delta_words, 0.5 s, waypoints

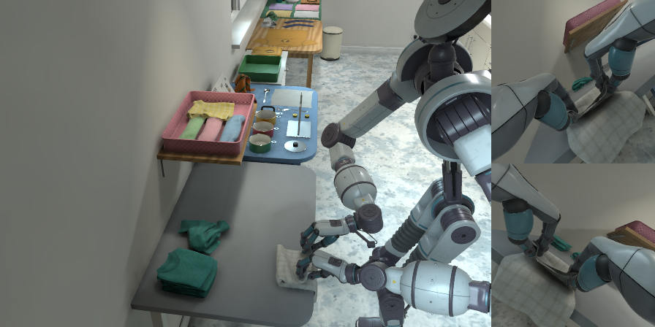R 213 1111 1097, -58 82 -3, -82 -58 -5, 0, tips 23 51 154, 31 65 156, 7 61 154. L 195 1113 981, -51 83 24, 74 56 -37, 0, tips 17 -53 151, 27 -67 154, 5 -67 153. Base. Camera 1892, -1 56 83, 100 1 0

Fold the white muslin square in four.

R right 9 down 8 near 1 ccw 2t503534485i497476489m500491495 L right 17 down 10 near 4 ccw 1t508474489i502521490m501508496 B500500500
